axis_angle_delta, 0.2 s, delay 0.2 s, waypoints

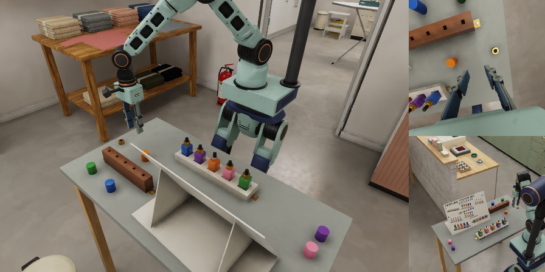R 488 -241 111, -1 1 -100, 1 -100 -1, 46. Base. Camera 994 540 701, -63 -52 -58, -65 76 2

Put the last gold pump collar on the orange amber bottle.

position: 3.0 -6.9 -3.4; rotation: -0.80 -0.60 -0.03 0.5; gripper: 4.5
base: -0.1 0.0 0.0
